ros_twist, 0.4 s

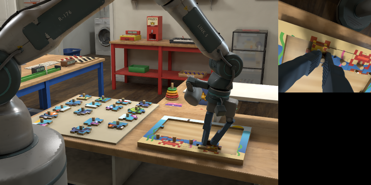R 486 -368 39, -3 15 -99, -16 98 15, 9. Base. Camera -434 -660 461, 83 49 -27, 50 -86 0

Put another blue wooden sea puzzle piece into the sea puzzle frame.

twist: {linear: {x: 0.003, y: -0.001, z: -0.003}, angular: {x: 0.00, y: 0.00, z: 0.00}}
gripper: {position: 0.000}
cmd_vel: {linear: {x: 0.000, y: 0.000}, angular: {z: 0.000}}
